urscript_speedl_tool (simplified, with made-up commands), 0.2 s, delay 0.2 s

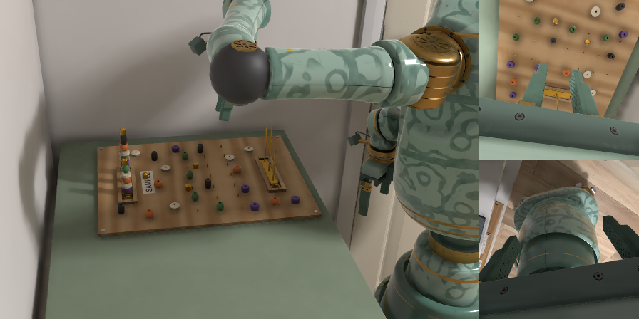R 360 868 1314, 0 100 0, 59 0 81, 110. L -14 562 1162, -19 98 -3, -19 0 98, 30. Base. Camera 1583, 2 50 86, 100 -3 0

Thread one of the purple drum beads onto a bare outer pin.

right: speedl(in_tool([0.000, 0.000, 0.000, 0.00, 0.00, 0.00]), a=5)
right: rq_move(0)
left: speedl(in_tool([-0.047, -0.114, 0.129, 0.00, -0.63, 0.00]), a=5)
left: rq_move(193)
set_base([0.000, 0.000, 0.00])
